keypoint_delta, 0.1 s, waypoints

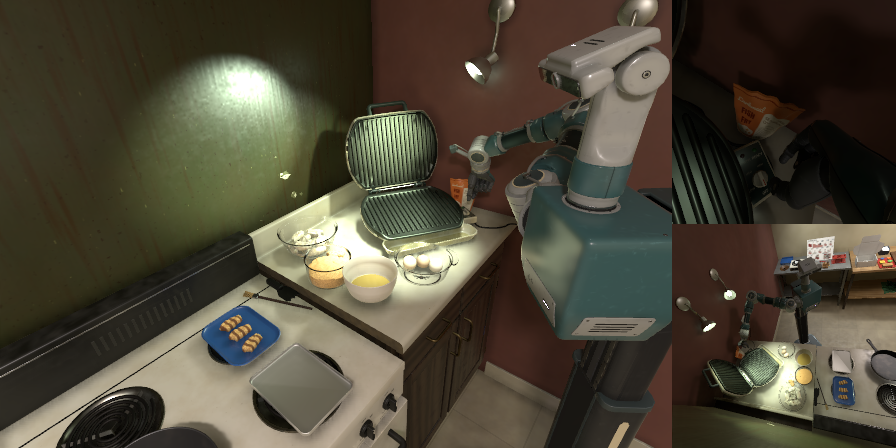R 468 607 1233, -21 98 -5, 67 18 72, 10, tips 16 29 124, 15 65 125, 6 43 73, -10 40 66, -22 39 60. Base. Camera 714, -4 49 87, 100 7 0

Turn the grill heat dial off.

R499472495491497491510502511t499488500i500512500m500500500r500500499l501500499 B500500500
